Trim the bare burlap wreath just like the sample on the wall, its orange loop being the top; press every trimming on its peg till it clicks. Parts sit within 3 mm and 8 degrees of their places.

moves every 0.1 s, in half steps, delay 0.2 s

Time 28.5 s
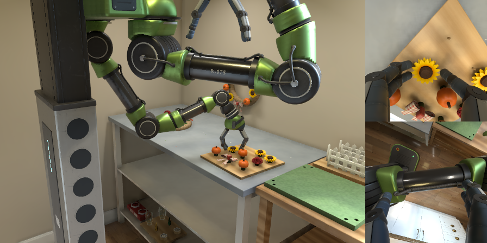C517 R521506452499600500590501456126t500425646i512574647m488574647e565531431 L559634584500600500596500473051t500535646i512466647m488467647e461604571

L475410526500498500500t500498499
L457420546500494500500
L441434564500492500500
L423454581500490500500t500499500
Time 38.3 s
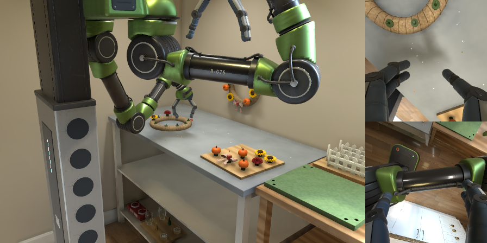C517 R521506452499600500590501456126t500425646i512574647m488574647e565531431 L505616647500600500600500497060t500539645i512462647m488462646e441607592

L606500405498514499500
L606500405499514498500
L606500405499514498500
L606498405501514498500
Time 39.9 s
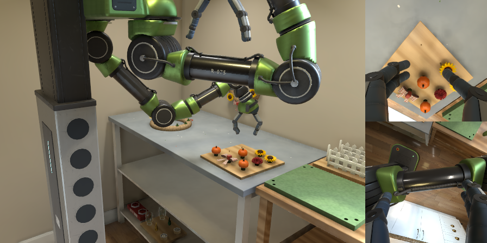C517 R521506452499600500590501456126t500425646i512574647m488574647e565531431 L576616584500600500595500470060t500539645i512462647m488462646e478592574

L546526458501504498500
hold
L506506493
hold
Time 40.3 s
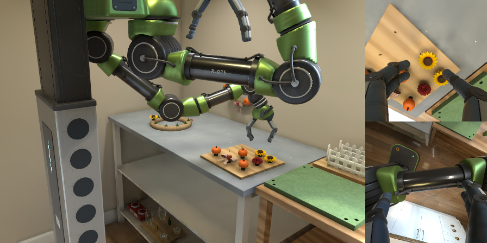C517 R521507452499600500590501456126t500425646i512574647m488574647e565530431 L587620574499600500594501467060t500539645i512462647m488462646e487585569

hold
hold
hold
hold
hold
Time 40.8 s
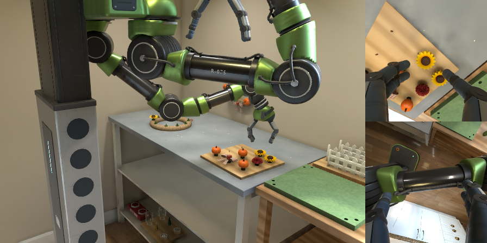C517 R521506452499600500590501456126t500425646i512574647m488574647e565530431 L588621573500600500594500467060t500539645i512462647m488462646e487584569

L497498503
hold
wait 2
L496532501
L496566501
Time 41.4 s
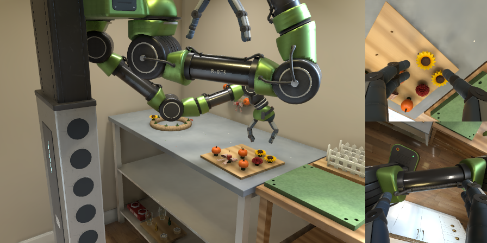C517 R521506452499600500590501456126t500425646i512574647m488574647e565531431 L588621574500600500594500467060t500539645i512462647m488462646e487584569

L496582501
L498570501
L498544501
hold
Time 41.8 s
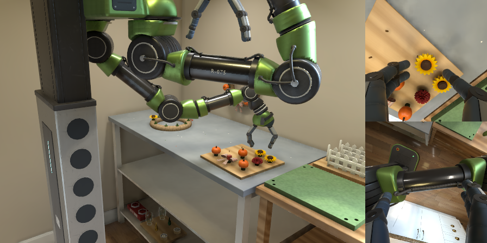C517 R521506452499600500590501456126t500425646i512574647m488574647e565531431 L588629574500600500594500466060t500539645i512462647m488462646e486585569

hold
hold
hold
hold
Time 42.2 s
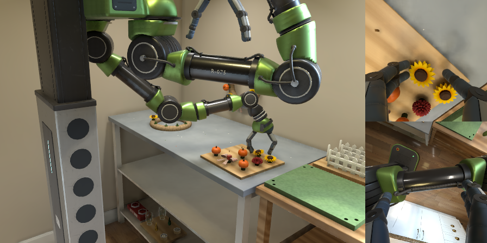C517 R521506452499600500590501456126t500425646i512574647m488574647e565531431 L588634574500600500594500467060t500539645i512462647m488462646e485586569

L498492499
L496484499
L496476499
L495470496
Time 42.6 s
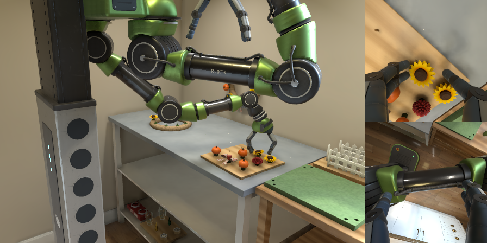C517 R521506452499600500590501456126t500425646i512574647m488574647e565531431 L588634574500600500594500467060t500539645i512462647m488462646e485586569

L493464494
L490462491
L492470493
hold
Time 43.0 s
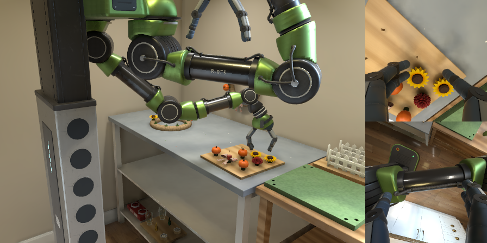C517 R521506452499600500590501456126t500425646i512574647m488574647e565531431 L587629573500600500594500466060t500539645i512462647m488462646e485586569

L496492499
hold
hold
L498490499500508500500
L496482499500516500500
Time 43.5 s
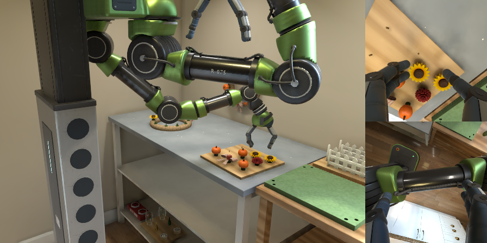C517 R521506452499600500590501456126t500425646i512574647m488574647e565531431 L587627572500600500594500467060t500539645i512462647m488462646e485586568

L496480499500522500500
L494484498500524500500
L494488498500524500500
L494492498498524499500
